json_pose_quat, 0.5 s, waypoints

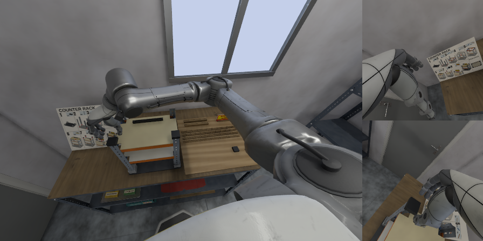R 507 122 1207, 2 2 -100, 26 97 2, 51, tips 13 17 134, 25 84 135, 6 84 135, -11 85 132. L 536 443 1433, 0 0 -100, -100 0 0, 104, tips 9 10 133, 25 -112 135, 7 -113 135, -11 -113 131. Base. Head -23 47. Camera 129 -27 1599, 63 -27 -73, -39 -92 0
{"right": {"position": [0.507, 0.122, 1.207], "rotation": [0.008, 0.130, 0.991, 0.011], "gripper": 0.051, "thumb": [0.013, 0.017, 0.134], "index": [0.025, 0.084, 0.135], "middle": [0.006, 0.084, 0.135], "ring": [-0.011, 0.085, 0.132]}, "left": {"position": [0.536, 0.443, 1.433], "rotation": [0.002, 0.707, -0.707, 0.000], "gripper": 0.104, "thumb": [0.009, 0.010, 0.133], "index": [0.025, -0.112, 0.135], "middle": [0.007, -0.113, 0.135], "ring": [-0.011, -0.113, 0.131]}, "base": [0.000, 0.000, 0.000], "head": [-0.398, 0.819]}

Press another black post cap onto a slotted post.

{"right": {"position": [0.509, 0.013, 1.204], "rotation": [-0.010, 0.126, 0.992, 0.009], "index": [0.024, 0.084, 0.135], "ring": [-0.011, 0.084, 0.132]}, "left": {"position": [0.537, 0.442, 1.433]}, "head": [-0.400, 0.820]}
